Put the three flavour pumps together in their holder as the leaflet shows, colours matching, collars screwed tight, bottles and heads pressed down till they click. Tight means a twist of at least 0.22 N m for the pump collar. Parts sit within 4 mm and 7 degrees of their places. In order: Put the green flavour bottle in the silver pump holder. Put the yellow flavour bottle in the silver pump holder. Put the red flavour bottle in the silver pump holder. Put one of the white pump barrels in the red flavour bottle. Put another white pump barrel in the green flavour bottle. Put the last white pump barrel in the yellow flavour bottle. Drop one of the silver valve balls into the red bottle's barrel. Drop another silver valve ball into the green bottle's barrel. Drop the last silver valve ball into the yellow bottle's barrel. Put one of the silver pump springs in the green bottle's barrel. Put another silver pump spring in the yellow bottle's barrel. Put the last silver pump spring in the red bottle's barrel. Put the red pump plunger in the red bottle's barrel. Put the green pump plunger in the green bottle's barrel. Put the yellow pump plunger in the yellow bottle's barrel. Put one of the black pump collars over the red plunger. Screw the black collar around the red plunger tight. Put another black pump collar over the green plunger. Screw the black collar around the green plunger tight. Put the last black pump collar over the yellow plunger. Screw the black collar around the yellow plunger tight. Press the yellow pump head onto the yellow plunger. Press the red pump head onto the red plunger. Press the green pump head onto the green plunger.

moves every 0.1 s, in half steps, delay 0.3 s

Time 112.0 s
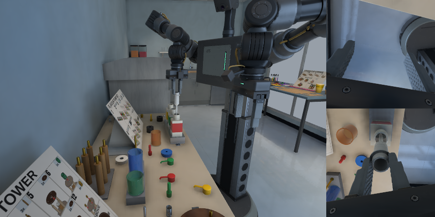C517 R518556486500600501592500540025e488459531 L564551378500600500487500599078e623471372

R502522500
R500518500e499508494
R500520500e499510494
R500514500e496510497
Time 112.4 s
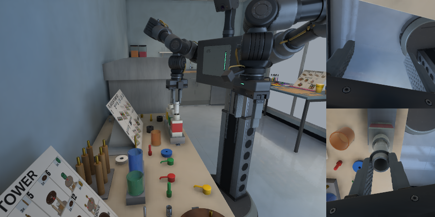C517 R518566487500600500592500540025e487465528 L564551378500600500487500599078e623471372

Re498504500
hold
hold
hold
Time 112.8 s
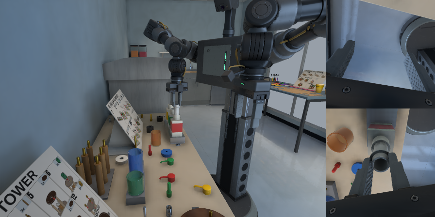C517 R518569486500600500592500540025e486467527 L564551377500600500487500599078e623471372

hold
R500510500
R500524500
R500540502
R500548502
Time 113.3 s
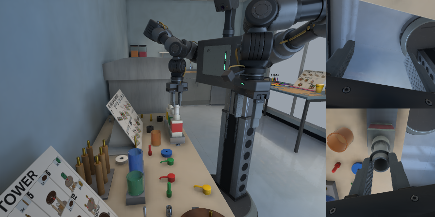C517 R518569486500600500592500540025e486467527 L564551377500600500487500599078e623471372

R500540500
R500526500498500500518
hold
R500504502500500500500
